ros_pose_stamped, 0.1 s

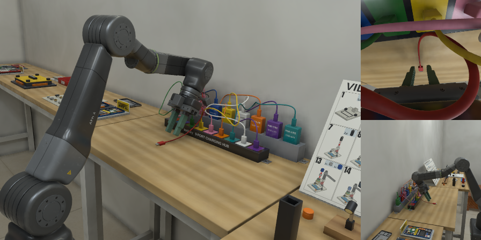R 533 71 41, -50 1 -87, -3 -100 0, 30. Base. Camera -130 -672 385, 65 70 -29, 74 -67 4
pose: {position: {x: 0.5327, y: 0.0709, z: 0.0407}, orientation: {x: -0.966, y: 0.013, z: 0.259, w: 0.004}}
gripper: {position: 0.0300}
base: {forward: 0.0000, left: 0.0000, turn_left: 0.000}

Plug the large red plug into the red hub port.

pose: {position: {x: 0.5143, y: 0.0723, z: 0.0352}, orientation: {x: -0.966, y: 0.015, z: 0.259, w: 0.004}}
base: {forward: -0.0001, left: 0.0000, turn_left: 0.000}
